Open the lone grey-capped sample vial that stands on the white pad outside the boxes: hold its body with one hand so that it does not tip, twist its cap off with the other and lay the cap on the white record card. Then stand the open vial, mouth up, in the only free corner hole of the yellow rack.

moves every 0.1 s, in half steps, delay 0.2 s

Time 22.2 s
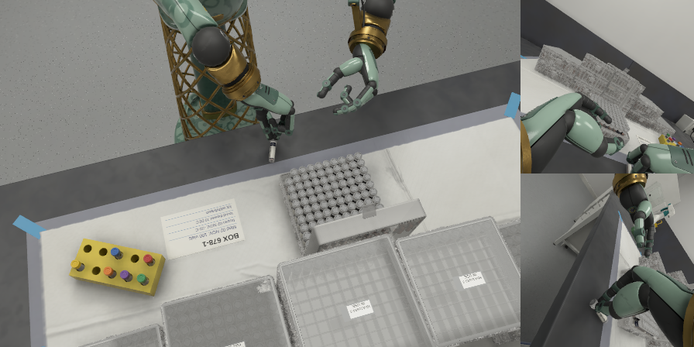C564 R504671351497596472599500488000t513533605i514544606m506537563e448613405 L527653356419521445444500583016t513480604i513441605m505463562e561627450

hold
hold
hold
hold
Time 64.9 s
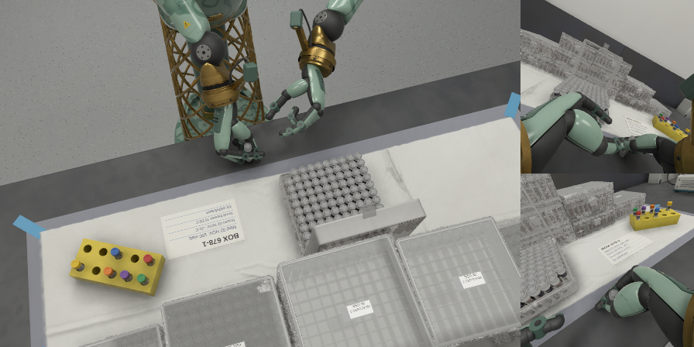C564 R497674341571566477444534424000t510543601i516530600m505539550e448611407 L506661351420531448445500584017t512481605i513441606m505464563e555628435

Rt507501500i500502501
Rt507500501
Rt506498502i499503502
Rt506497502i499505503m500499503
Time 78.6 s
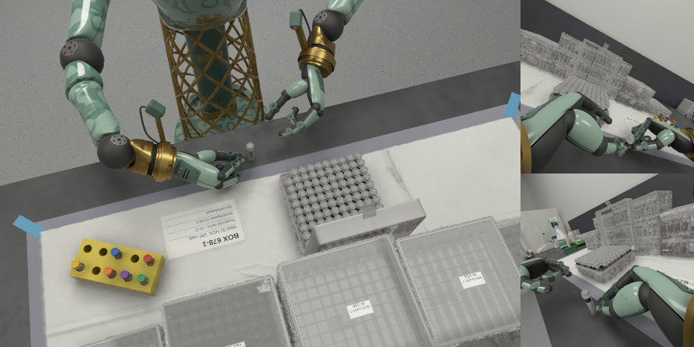C564 R489671339567550555563500422000t512534605i514541605m505537561e419654382 L506661351420531448445500584017t512481605i513441606m505464563e556628435

Rt503501500m500500499
Rt502504499i500497499
Rt501504498
hold
Rt500488499m500497504
Rt500486500m500499506
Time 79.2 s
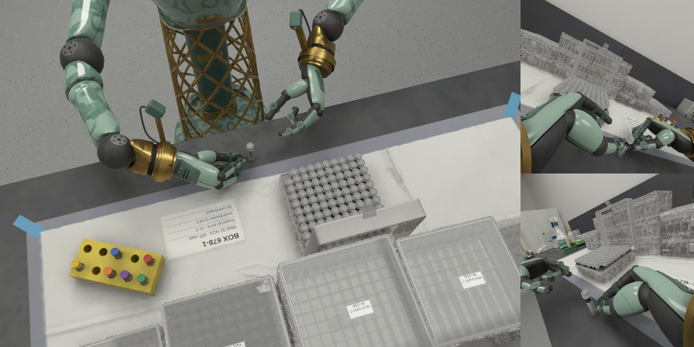C564 R489671339567550555563500422000t511535605i514544606m505537559e419654382 L506661351420531448445500584017t512481605i513441606m505464563e556628435

Rt500484500m500499506
Rt499488500m500499506
Ri500498499m500498505
Rm500498505
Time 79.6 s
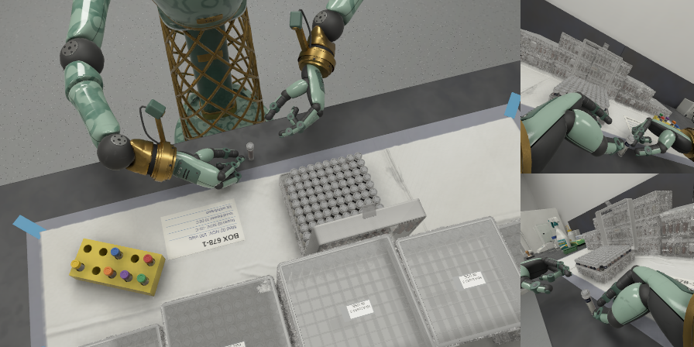C564 R489671339567550555563500422002t511523604i515540605m505535564e419654382 L506661351420531448445500584017t512481605i513441606m505464563e556628435

Rt500499500m500498505
Rm500499505
Rm500499505
Rm500499505
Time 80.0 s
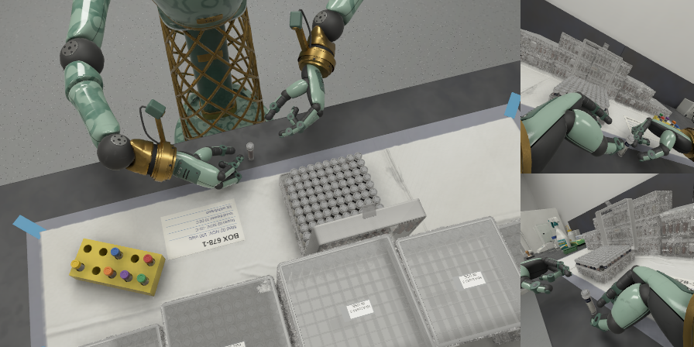C564 R489671339567550555563500422007t510516604i515538604m505533571e419654382 L506661351420531448445500584017t512481605i513441606m505464563e556628435

Rm500499505
Rm500500505
Rm500500505
Rt504494500m500502506
Rt504492500m499502506
Rt503493500m499502506
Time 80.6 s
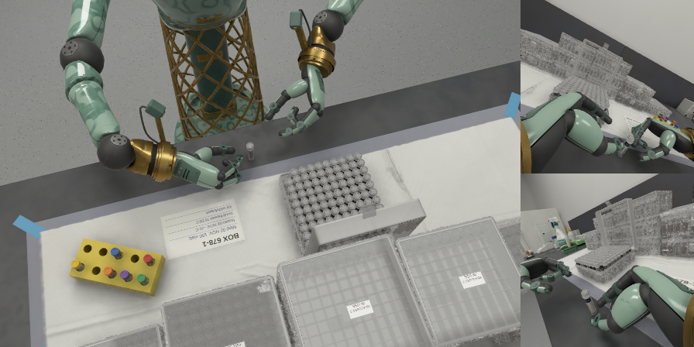C564 R489671339567550555563500422006t510516604i515538604m505531580e419654382 L506661351420531448445500584017t512481605i513441606m505464563e556628435

Rm500501505
Rm500501505
Rm500502505
Rm500502505
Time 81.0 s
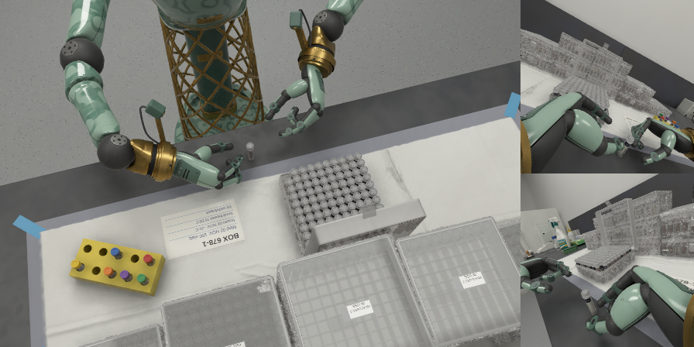C564 R489671339567550555563500422014t514508604i515538604m504533589e419654382 L506661351420531448445500584017t512481605i513441606m505464563e556628435

Rm500502505
hold
hold
R501500505495500504500
R507502504493500508500
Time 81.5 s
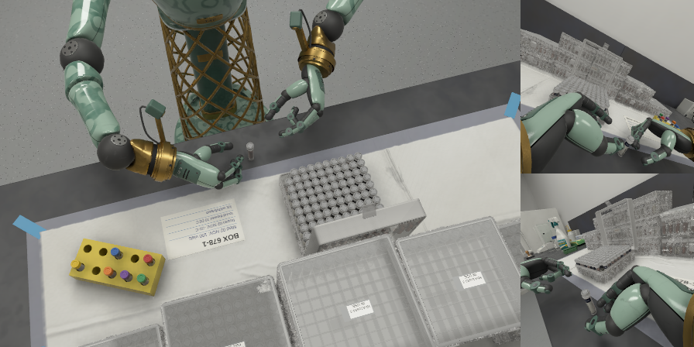C564 R489671339567550555563500422016t514508604i515538604m504536596e419654382 L506661351420531448445500584017t512481605i513441606m505464563e556628435

R512502503491500511500
R515502502489500514500
R517502503487500513500
R515502507488500512500
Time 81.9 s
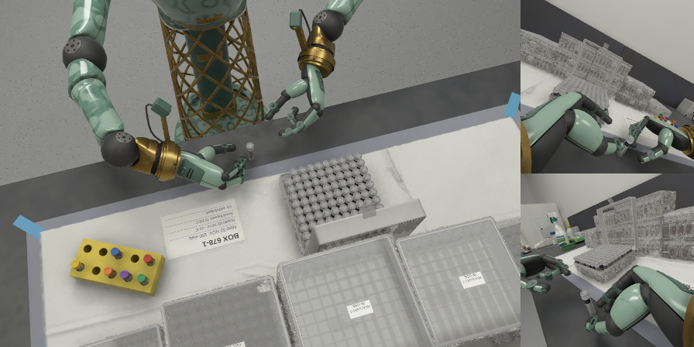C564 R490671338564556553563500423016t514508604i515538603m504536596e422652382 L505661351420531448445500584017t512481605i513441606m505464563e556628435

R513502510492500509500
R511504516
R509502517
R502502515
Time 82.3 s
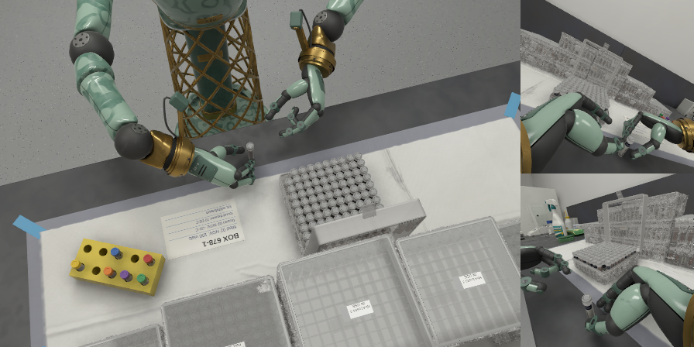C564 R494672338558565548564500423016t514508604i515538603m504536596e425649382 L506661351420531448445500584017t512481605i513441606m505464563e556628435

R499500513
R497500512
hold
R498500508
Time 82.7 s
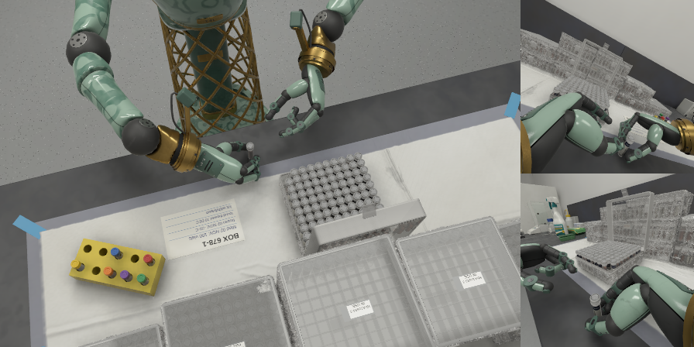C564 R496673340558566548564500423016t514508604i515538603m504536596e423650382 L506661351420531448445500584017t512481605i513441606m505464563e556628435

R498500508
hold
hold
Rt500515500
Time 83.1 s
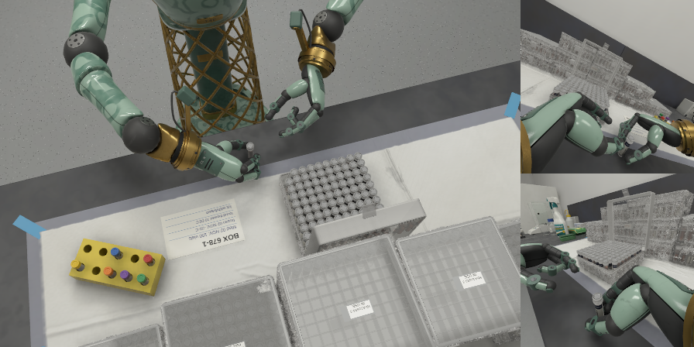C564 R496673340558566548564500423016t514508604i515538603m504536596e423650382 L506661351420531448445500584017t512481605i513441606m505464563e556628435

Rt500516500
hold
Rt500508500
Rt499511499m500499499
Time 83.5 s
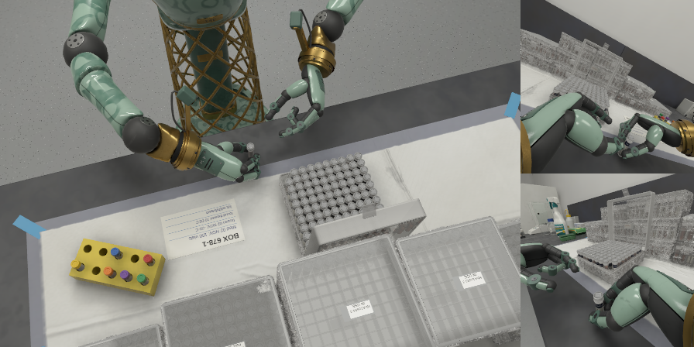C564 R496673340558566548564500423005t514519605i515538603m504537596e422650382 L506661351420531448445500584017t512481605i513441606m505464563e556628435

Rt498514498m500497498
Rt497516497m500496497
Rt496516497m500494495
Rt495514497m502492494
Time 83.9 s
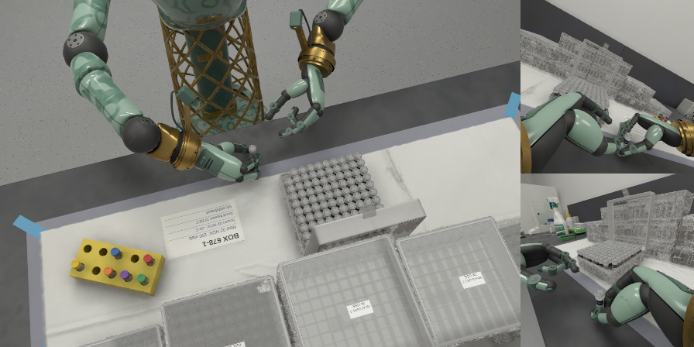C564 R496673340558566548564500423003t515522605i515539604m504538597e422650382 L506661351420531448445500584017t512481605i513441606m505464563e556628435

Rt493512497m501490492
hold
hold
Rt499501498m500497499
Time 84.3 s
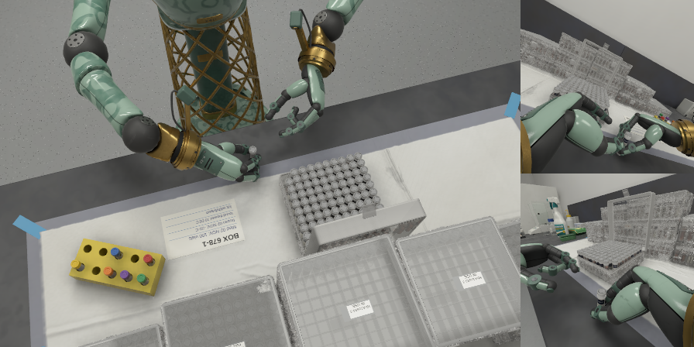C564 R496673340558566548564500423003t514523606i514540604m504538597e423650382 L506661351420531448445500584017t512481605i513441606m505464563e556628435

Rt503493499i499507502m500496498
Rt508484498m500495498
Rt511484498i499508501m500495497
Rt505489498i499508501m500499499
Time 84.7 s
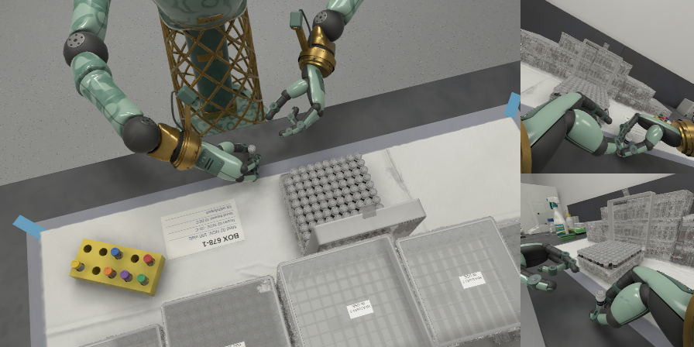C564 R496673340558566548564500423008t516518605i514542605m504536596e423650382 L506661351420531448445500584017t512481605i513441606m505464563e556628435

Rt497496499i501508501m500502501
Rt494503501i502508501
Rt495505501i503508500m500502501
Rt498506501i503507500
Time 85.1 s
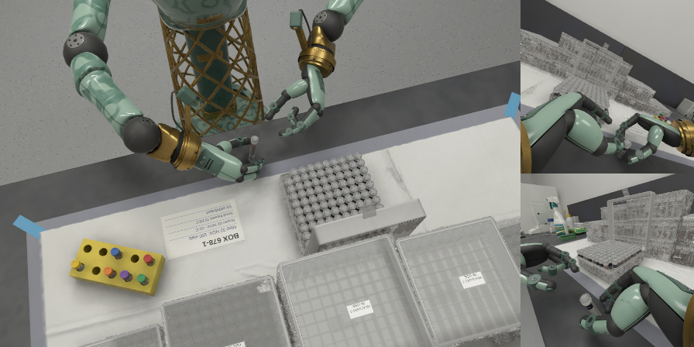C564 R496673340558566548564500423024t521506604i514551606m504534595e422650382 L506661351420531448445500584017t512481605i513441606m505464563e556628435

Ri502504499
hold
hold
hold
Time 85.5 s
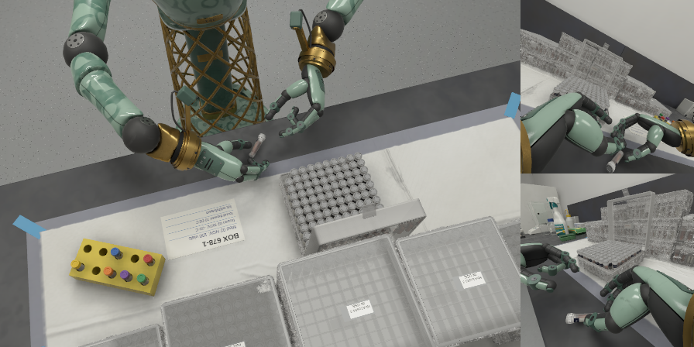C564 R496673340558566548564500423022t518512605i517558606m504536596e422650382 L506661351420531448445500584017t512481605i513441606m505464563e556628435

hold
R497480505 L504498505
R498462508497500501500 L509496508
R500462512490498508500 L513494513
R501472514483494513500e513482501 L519492516
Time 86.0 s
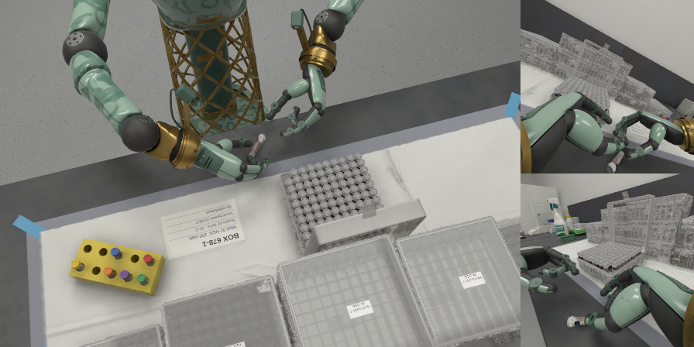C564 R496670340558566548564500423022t518512605i518558605m504536596e423649382 L506661351420531448445500584017t512481605i513441606m505464563e556628436

R501482517476492516500 L522492513
R503492518475492518500 L519494511
R499496513484496511500 L511496509
hold
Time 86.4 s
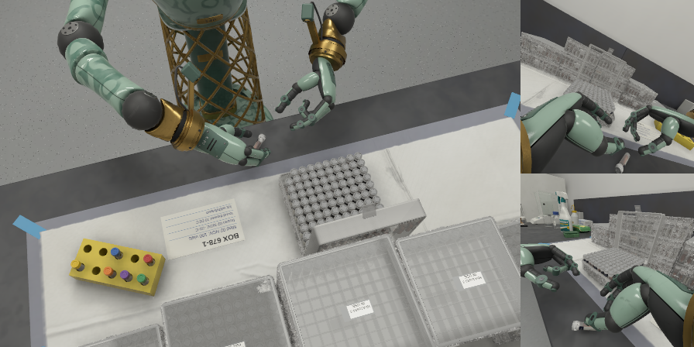C564 R496665343547579539568495427022t518512605i518558605m504536596e422643382 L511659354420531448445500584017t512481605i513441606m505464563e559629441

hold
hold
hold
hold
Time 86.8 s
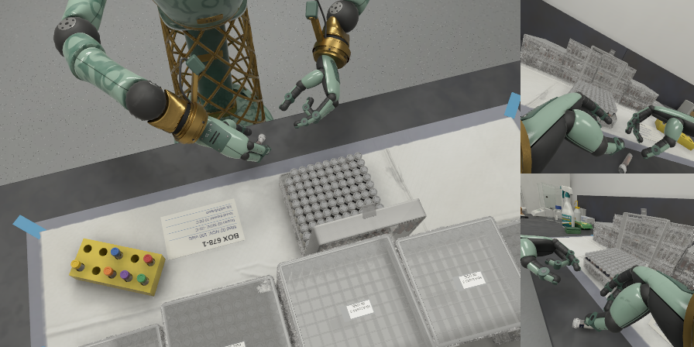C564 R496665343546581537568495427022t518512605i518558605m504536596e422642382 L512659354420531448445500584017t512481605i513441606m505464563e559629442

R500498512489496507500t495507500i495501500m501496478 L508496507
R501496517476492516500t496511499i496497499m501500466 L516492512
R505494519473490519500t496505500i497503500m501503472 L521492515
R505494519474490520500i499503500 L521490515
R502496520473490521500t499498500 L520492514
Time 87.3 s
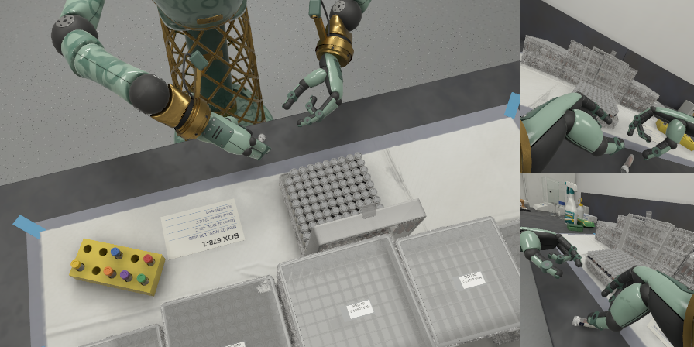C564 R496665344540586531571493430015t514517605i514558605m505532575e421640382 L514659355420531448445500584017t512481605i513441606m505464563e560629444

R500496519472492520500i499501500 L518492513
R501496517473492519500 L518494513
R503496518474490520500 L520494514
R503496518474490520500 L521494515
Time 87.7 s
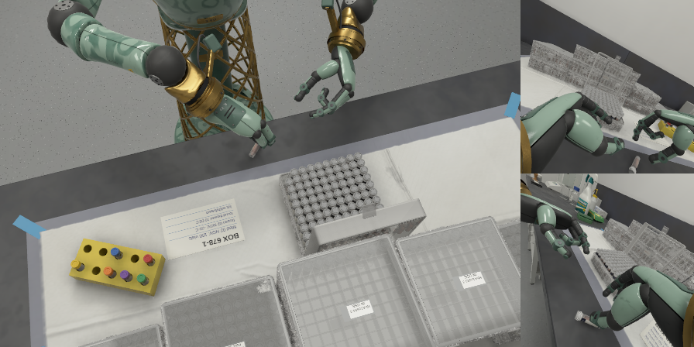C564 R497664347524596514577490437018t513518605i513560605m505537562e422634384 L519657358420531448445500584017t512481605i513441606m505464563e562629448

R502496520473490519500e513486505 L521494515
R502496520473492519500e513486505 L520494514
R501496517473492519500 L520494514
R501498517474490520500 L520494514
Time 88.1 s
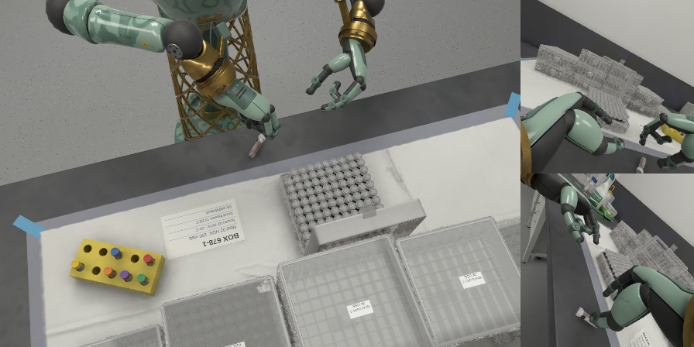C564 R498663350509599495583490445018t513518604i513560605m505537562e423629386 L524656360420531448445500584017t512481605i513441606m505464563e563631453

R501502517475490518500 L520496514
R500514512483494513500 L515496514
R498524508491498507500 L510496511
R498518503
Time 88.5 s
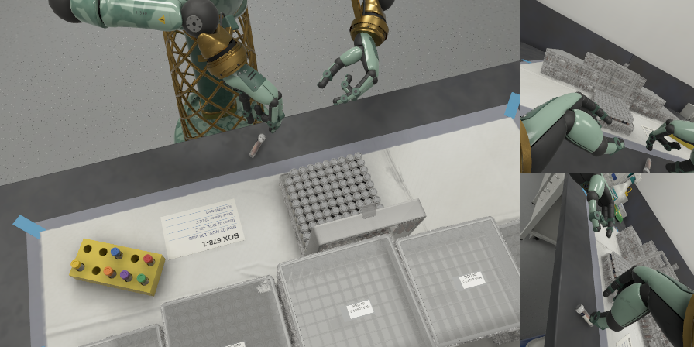C564 R499663352496597475588491452018t513518604i513560605m505537562e426625388 L529655363420531448446500584017t512481605i513441606m505464563e564632457

hold
R496502502
hold
hold
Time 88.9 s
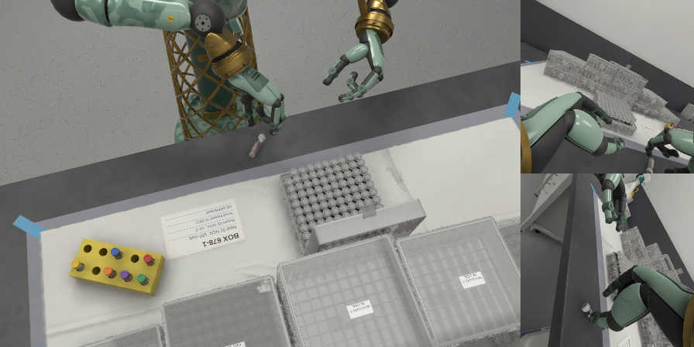C564 R499666353494596472588492454018t513518604i513560605m505537562e426625388 L531655364420531448445500584017t512481605i513441606m505464563e565632459

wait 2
R497500501 L498498503
R497498498
hold
R497500501 L497498505
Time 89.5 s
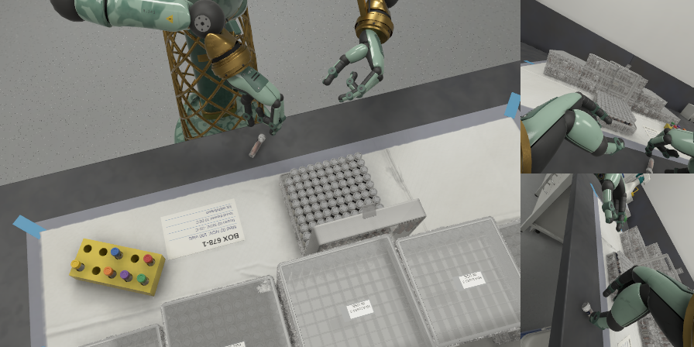C564 R499666353494596472588492454018t513518604i513560605m505537562e426625388 L531655364420531448445500584017t512481605i513441606m505464563e565632459

hold
hold
R498506503500498500500
R496514502500496500500
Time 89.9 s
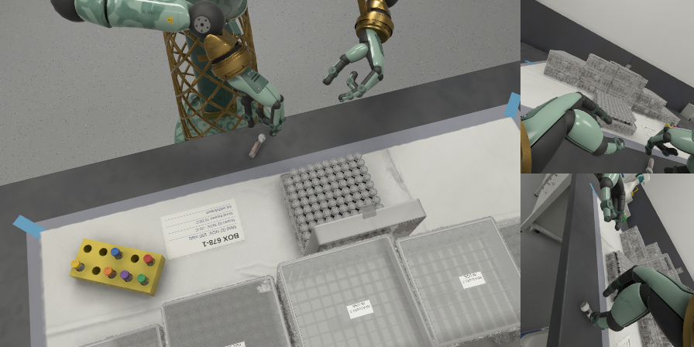C564 R499666352494596472588492454018t513518604i513560605m505537562e426625388 L531655364420531448445500584017t512481605i513441606m505464563e565632459

R496520502500494500500
R495522504500492500500
R495520504500492500500
R496518502
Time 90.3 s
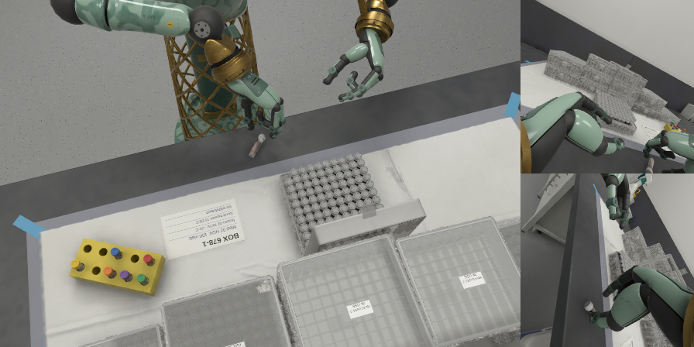C564 R499669352494596472589492456018t513518604i513560605m505537562e426626387 L531655364420531448445500584017t512481605i513441606m505464563e565632459

R497514501500498500500
R496510502
R498506503e500514496
R498504503
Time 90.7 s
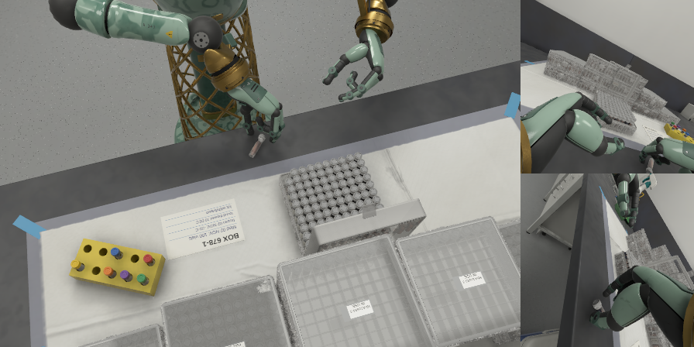C564 R499673352495596472591493460018t513518604i513560605m505537562e425628386 L531655364420531448445500584017t512481605i513441606m505464563e565632459

hold
hold
R496502500499506497500t500504500i500497500
R496504500499512497500t500505500i500496500
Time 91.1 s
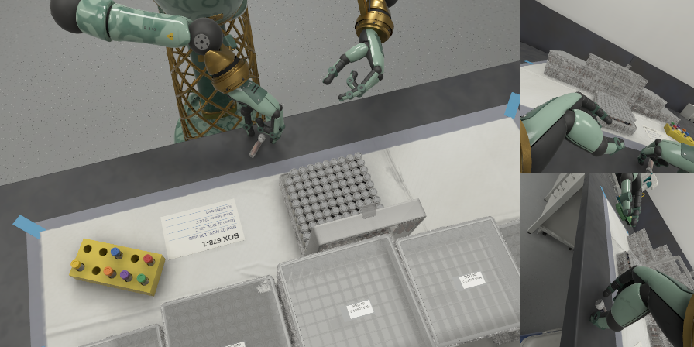C564 R499674353495596472591493460018t513518604i513560605m505537562e425629386 L531655364420531448445500584017t512481605i513441606m505464563e565632459

Ri500496500
R498504499t501505500i500496500
Rt501505500i500496500
Rt501505500i500496500
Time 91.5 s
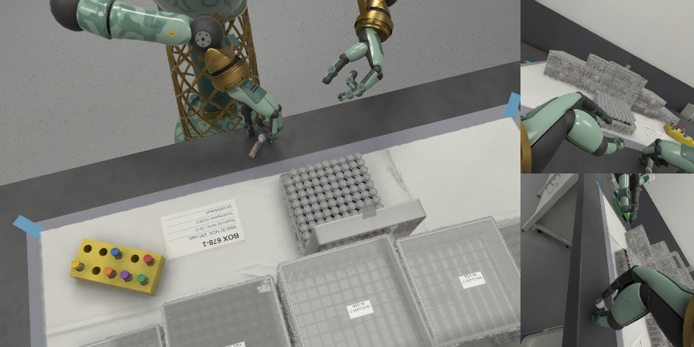C564 R498674353495596472589492455013t512521604i513557605m505537562e425629386 L530655364420531448445500584017t512481605i513441606m505464563e565632459

Rt501505500i500495500
Rt501506500i500495500
Rt501506500i501495500
Rt501507499i501495500
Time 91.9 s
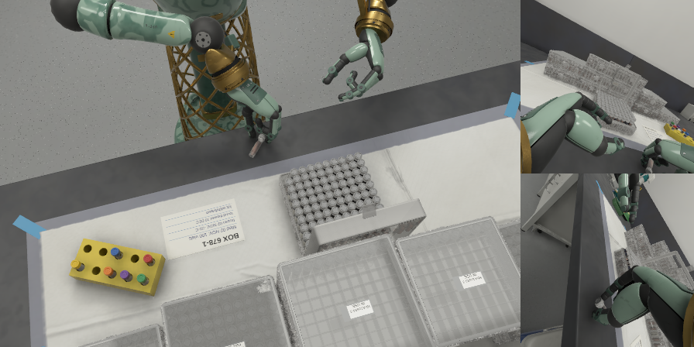C564 R498674352494596472589492455008t512524605i513553605m505537562e425629386 L531655364420531448445500584017t512481605i513441606m505464563e565632459

Rt501507499i501495500
Rt501504499i500497499
Rt502508498i501493497m500500498
Ri501493497m500500497
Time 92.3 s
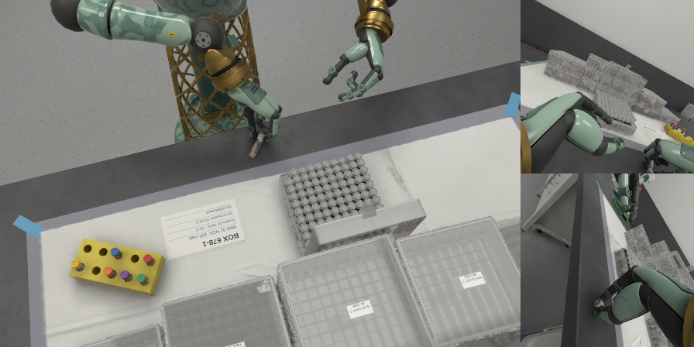C564 R498674352495596472589492455003t511527605i514549606m505537562e426629386 L531655364420531448445500584017t512481605i513441606m505464563e565632459

Rt502509497i501492497
Ri501493498m500500497
Rt502509498
hold
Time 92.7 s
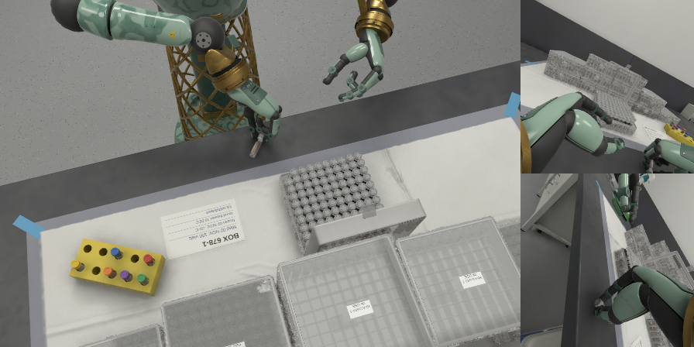C564 R498674352495596472589492455001t511528605i513548605m505537560e425629386 L531655364420531448445500584017t512481605i513441606m505464563e565632459

Rt502508498m500500497
hold
hold
Rm500500498
R498500503
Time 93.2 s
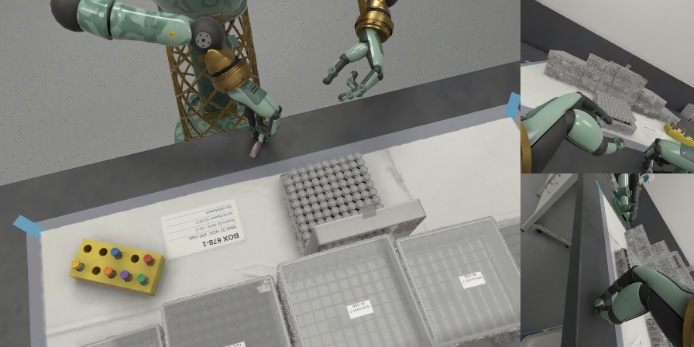C564 R498674352495596472589492455001t511529605i513548606m505537556e425629386 L531655364420531448445500584017t512481605i513441606m505464563e565632459

hold
R499498502
R496496502t502506499i501494498
R496494502t502505499m500500501 L498498503
R498490503t501505499m500500502
R498490503i501495498
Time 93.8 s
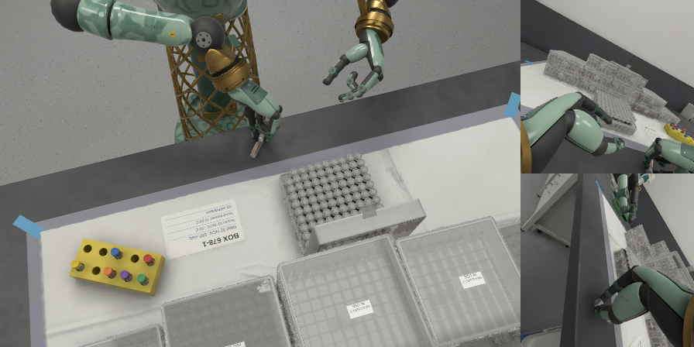C564 R498673352495596472589492455001t512528605i513548606m505537554e425628386 L531655364420531448445500584017t512481605i513441606m505464563e565632459

R496494502
hold
hold
R496496500508502495500
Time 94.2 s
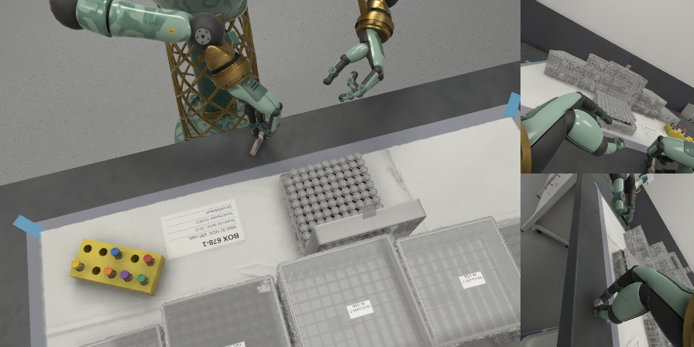C564 R498672352495596472589492455002t512528605i514548605m505537556e425628386 L531655364420531448445500584017t512481605i513441606m505464563e565632459

R495492497518502490500
R494490494524502487500
R493490491528504484500
R493488491531506484500
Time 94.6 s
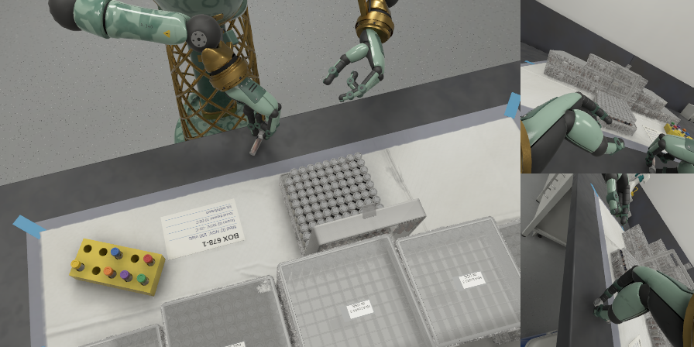C564 R498671352498598478588492454002t512528605i514548605m505537556e424628386 L531655364420531448445500584017t512481605i513441606m505464563e565632459

R492490493532506482500
R492492493530506481500
R492492490530508481500
R492492490530510481500
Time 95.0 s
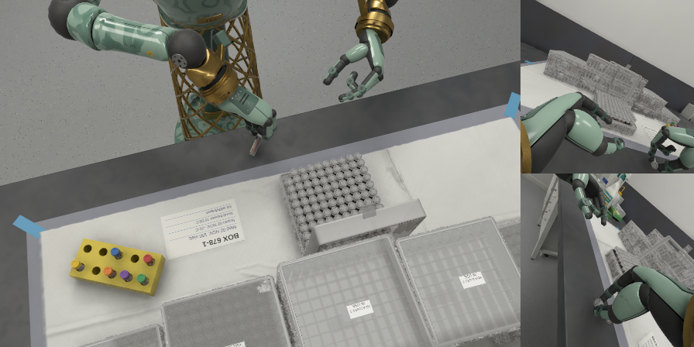C564 R498669351510600501585492449002t512528605i514548605m505537556e423632384 L531655364420531448445500584017t512481605i513441606m505464563e565632459

R493494491530510481500
R491496492528510480500
R491496492528512480500
R489498491528512480500
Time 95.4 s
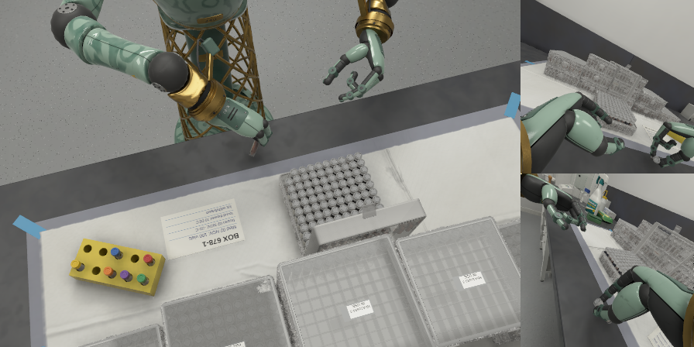C564 R497667348527593525580493440002t512528605i514548605m505537556e422638383 L531655364420531448445500584017t512481605i513441606m505464563e565632459

R489498491528512477500
R488498493526514476500
R488500493526514476500
R487502495526514476500e490534497
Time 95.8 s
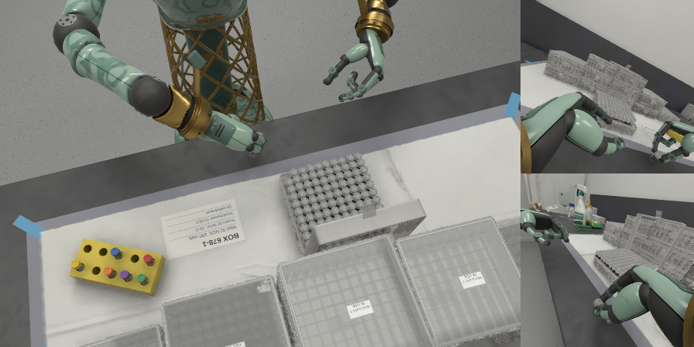C564 R496666346542582539574495433002t512528605i514548605m505537556e421641382 L531655364420531448445500584017t512481605i513441606m505464563e565632459

R487502495526514476500e489538498
R487504495524516475500
R486504496525516473500
R485504498524516472500
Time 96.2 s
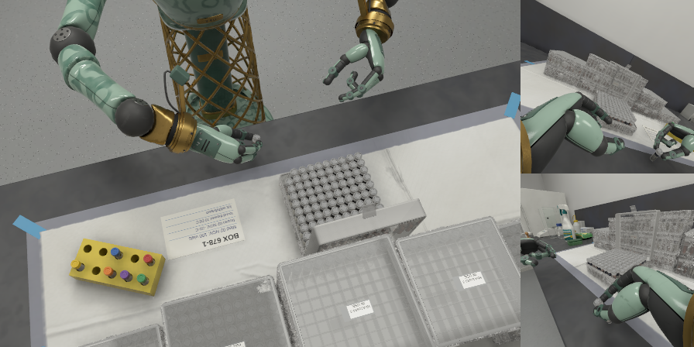C564 R495665344560564549566497425002t512528605i514548605m505537556e417648382 L531655364420531448445500584017t512481605i513441606m505464563e565632459

R487504499521516473500
R488506500519514476500
R491504499513512482500
R493502500506506490500
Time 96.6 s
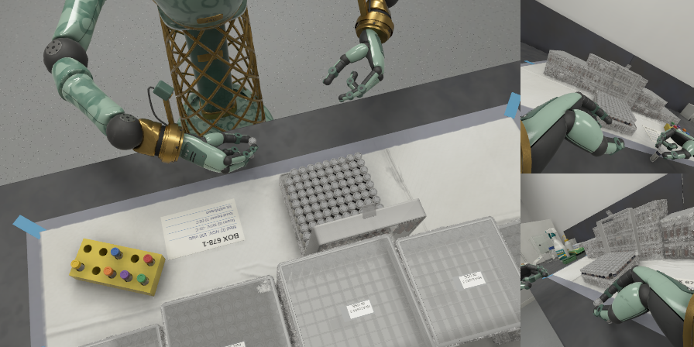C564 R493665343576541550555499417002t512528605i514548605m505537556e411655383 L531655364420531448445500584017t512481605i513441606m505464563e565632459

R496500502502502497500
hold
Rt499506499m500500501
hold
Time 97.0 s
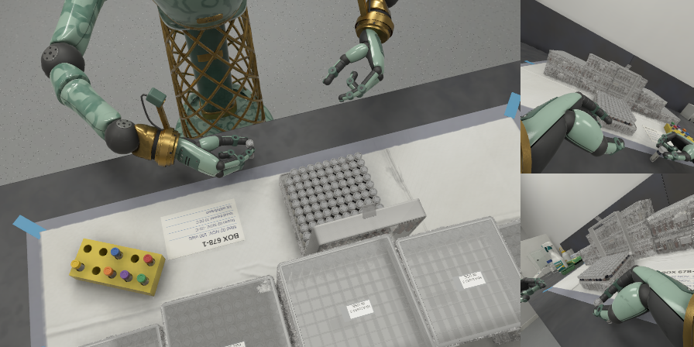C564 R492666342582531548550500414002t512528605i514548605m505537556e408659384 L531655364420531448445500584017t512481605i513441606m505464563e565632459

hold
R497500505
Rt502506498
hold
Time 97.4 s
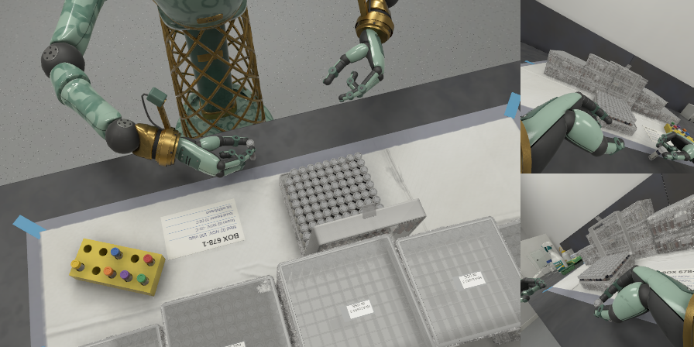C564 R492666342582531548550500414002t511528605i514548605m505537557e409659384 L531655364420531448445500584017t512481605i513441606m505464563e565632459

hold
hold
hold
R498500503505500503500
